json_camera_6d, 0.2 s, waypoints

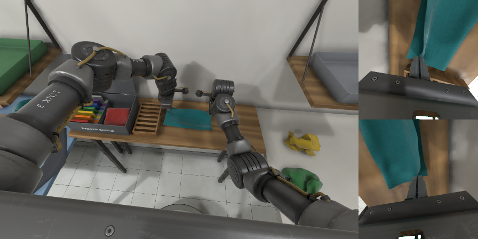R 161 -38 806, -5 40 92, 9 -91 40, 2. L -52 -62 822, 2 44 90, -10 90 -43, 2. Base. Head 6 54. Camera 680, 0 -58 -81
{"right": {"position": [0.161, -0.038, 0.806], "rotation": [-0.994, -0.105, -0.007, 0.094, -0.911, 0.401], "gripper": 0.002}, "left": {"position": [-0.052, -0.062, 0.822], "rotation": [0.994, 0.083, -0.063, -0.103, 0.895, -0.433], "gripper": 0.002}, "base": [0.000, 0.000, 0.000], "head": [0.100, 0.951]}

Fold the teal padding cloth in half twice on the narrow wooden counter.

{"right": {"position": [0.162, -0.040, 0.815], "rotation": [-0.994, -0.107, 0.007, 0.101, -0.904, 0.416], "gripper": 0.000}, "left": {"position": [-0.052, -0.065, 0.831], "rotation": [0.994, 0.083, -0.064, -0.103, 0.891, -0.441], "gripper": 0.005}, "base": [0.000, 0.000, 0.000], "head": [0.100, 0.951]}
